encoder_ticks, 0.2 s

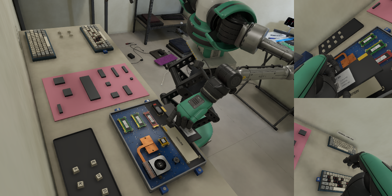R joints 108 41 -70 113 -109 99 -113, 489 -86 290, 0 0 -100, 100 0 0, 96, tips 15 -12 123, 21 106 124, 4 106 125, -13 107 122, -28 104 102. L joints 100 131 -93 127 78 -54 21, 314 525 104, 0 -4 -100, -94 -35 2, 30, tips 16 -16 110, 16 -77 110, 6 -45 63, -10 -42 56, -22 -42 51. Torso joints 217. Base. Camera 568 937 620, -21 -71 -67, -98 16 14
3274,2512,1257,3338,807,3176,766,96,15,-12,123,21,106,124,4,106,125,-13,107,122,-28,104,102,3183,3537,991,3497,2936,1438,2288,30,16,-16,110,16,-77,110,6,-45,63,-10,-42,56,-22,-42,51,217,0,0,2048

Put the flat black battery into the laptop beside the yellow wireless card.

3279,2510,1260,3336,810,3180,765,96,15,-12,123,21,106,124,4,106,125,-13,107,122,-28,104,102,3174,3557,931,3473,2927,1499,2248,15,16,-28,108,17,-66,107,6,-45,63,-10,-42,56,-21,-41,52,214,0,0,2048
